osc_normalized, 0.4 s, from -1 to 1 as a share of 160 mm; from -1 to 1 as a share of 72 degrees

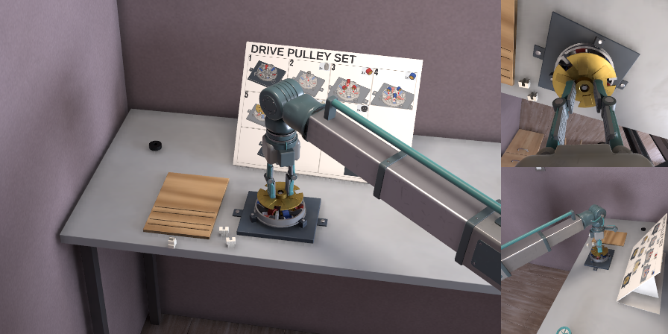R 696 -477 84, 0 0 -100, -89 -45 0, 28. Base. Camera 457 972 1185, 17 -80 -58, -98 -20 0

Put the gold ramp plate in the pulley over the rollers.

[0.001, -0.001, -0.067, 0.000, 0.000, 0.000, 1.00, 0.000, 0.000, 0.000]
